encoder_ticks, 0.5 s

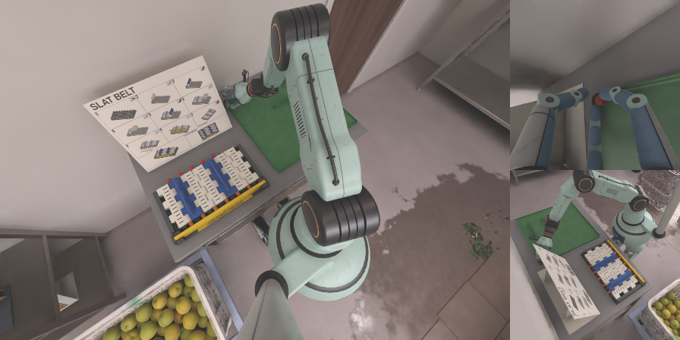R joints 21 52 90 99 48 37, 641 -71 830, 65 51 -57, -45 -35 -82, 22, tips 0 -20 146, 15 8 146, -17 10 147. Torso joints 258. Base. Head -34 68. Camera 20 178 1481, 32 -21 -92, -55 -83 0
2284,2640,3076,3172,2589,2466,22,0,-20,146,15,8,146,-17,10,147,258,0,0,2048,1665,2818

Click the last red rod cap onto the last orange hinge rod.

2283,2644,3071,3169,2591,2470,15,0,-12,147,14,8,147,-15,9,147,258,0,0,2048,1666,2817
